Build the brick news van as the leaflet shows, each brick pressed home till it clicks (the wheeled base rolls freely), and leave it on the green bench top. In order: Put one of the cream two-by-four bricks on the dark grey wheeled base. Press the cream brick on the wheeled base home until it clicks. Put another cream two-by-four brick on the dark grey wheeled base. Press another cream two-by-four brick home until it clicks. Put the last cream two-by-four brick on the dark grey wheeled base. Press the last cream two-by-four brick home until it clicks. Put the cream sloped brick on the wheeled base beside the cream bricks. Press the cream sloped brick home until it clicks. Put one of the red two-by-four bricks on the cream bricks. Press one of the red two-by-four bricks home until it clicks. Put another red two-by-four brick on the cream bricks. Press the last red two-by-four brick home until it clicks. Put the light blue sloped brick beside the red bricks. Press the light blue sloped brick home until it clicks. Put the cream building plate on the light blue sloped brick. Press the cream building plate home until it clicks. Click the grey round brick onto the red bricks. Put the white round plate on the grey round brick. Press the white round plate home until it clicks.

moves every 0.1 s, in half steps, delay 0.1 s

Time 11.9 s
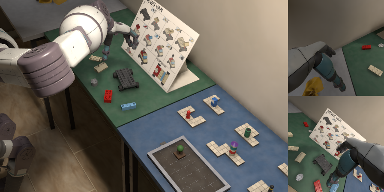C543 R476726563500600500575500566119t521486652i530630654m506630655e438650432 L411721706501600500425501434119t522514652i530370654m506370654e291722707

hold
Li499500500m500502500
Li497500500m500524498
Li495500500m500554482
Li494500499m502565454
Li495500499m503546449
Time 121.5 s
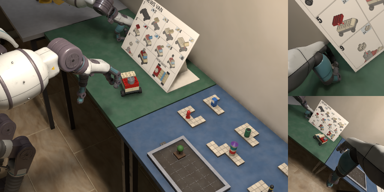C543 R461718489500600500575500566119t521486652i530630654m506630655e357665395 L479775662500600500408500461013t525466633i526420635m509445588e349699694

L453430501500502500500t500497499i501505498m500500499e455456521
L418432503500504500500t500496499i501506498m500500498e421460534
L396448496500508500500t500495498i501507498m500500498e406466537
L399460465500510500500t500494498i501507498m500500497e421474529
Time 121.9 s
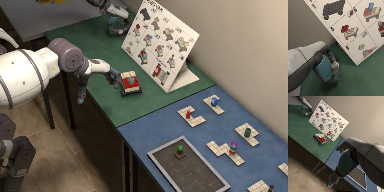C543 R461718489500600500575500566119t521486652i530630654m506630655e357665395 L465764663501600501407501463013t524466634i526421635m509445586e336691700

L425464430499512502500i501508497e456476513
L471470395499512502500t500493497m500500497e509478495
L512474379500512503500m500500497e557480477
L537482371500514503500m500500497e584486465
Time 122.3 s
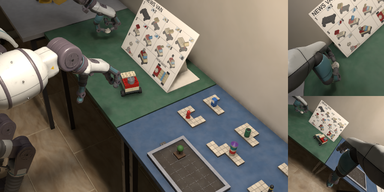C543 R460717489500600500575500566119t521486652i530630654m506630655e357666395 L457757641501600501404501472013t524466634i526421636m509445582e335687700

L545480374499512502500m500499497e591482457
L545484377499512502500t500494497m500499497e593486451
L545480377500512500500i501507497e591486447
L546484375500512500500e589488443
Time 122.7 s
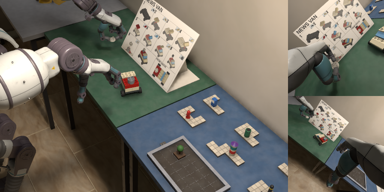C543 R461718489500600500575500566119t521486652i530630654m506630655e358665395 L466753616500600501402500481013t524466634i526421636m509444579e354683690

L546484375498512499500t500495497e590490436
L545484377498512499500e584488434
L544486379500512500500e581492431
L546480378500512500500e580494426
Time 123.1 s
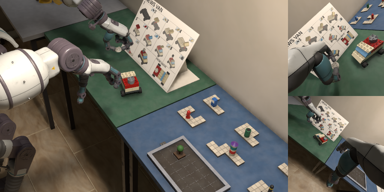C543 R461718489500600500575500566119t521486652i530630654m506630655e358664395 L475750591500600501401500489013t524466634i526421636m509444579e371681676

L545484377500512500500e579500420
L545482377498512499500e572496420
Re498500499 L544482379500510497500e571514418
L539490388498508499500e567538420
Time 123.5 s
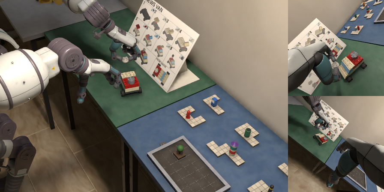C543 R461717489500600500575500566119t521486652i530630654m506630655e357666395 L484747566500600501400500497013t524466634i526421636m509444579e387682659

L535494402e555534429
L523510436e537520448
L512514469
L503512493
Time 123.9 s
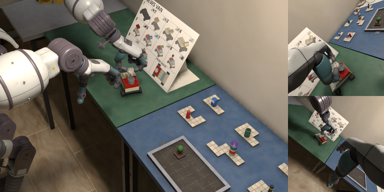C543 R461718489500600500575500566119t521486652i530630654m506630655e357665395 L488747554500600501400500498013t524466634i526421636m509444579e395686648

L500508497
hold
hold
hold
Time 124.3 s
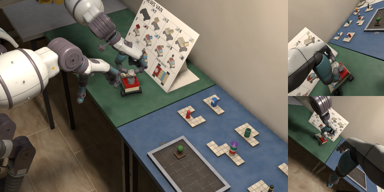C543 R461718489500600500575500566119t521486652i530630654m506630655e357665395 L488748554500600500400500498013t524466634i526421636m509444579e395687647

hold
hold
L498512499499496504500
L499524494497490507500
L499528494497492507500
